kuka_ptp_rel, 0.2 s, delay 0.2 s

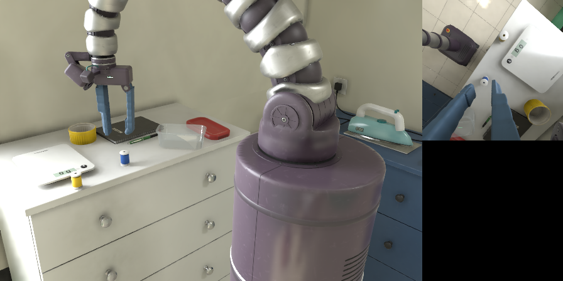R joints -13 15 -1 20 2 19 58, 572 141 1066, -2 0 -100, 71 71 -1, 46. Torso joints 342. Camera -389 621 1486, 68 -62 -40, -67 -75 2

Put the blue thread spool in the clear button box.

PTP_REL {A1 0.20, A2 0.07, A3 0.09, A4 0.04, A5 -0.16, A6 -0.13, A7 -0.23}
